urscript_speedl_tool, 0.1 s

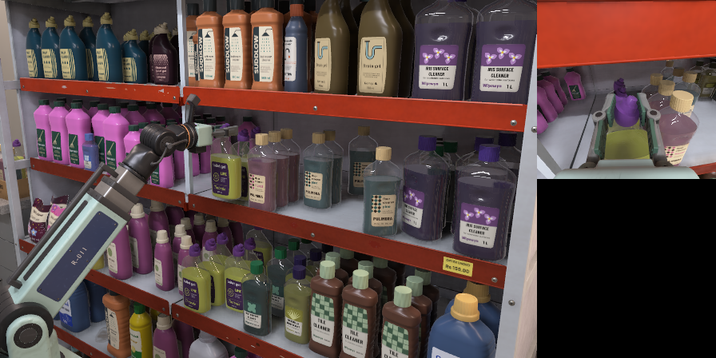R -114 212 1357, 68 0 73, 73 0 -68, 33. Base. Camera 1530, 0 25 97, 100 0 0

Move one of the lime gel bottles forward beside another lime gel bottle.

speedl(in_tool([-0.017, -0.017, 0.049, 0.00, 0.00, 0.00]), a=5)
rq_move(255)
set_base([0.000, 0.000, 0.00])
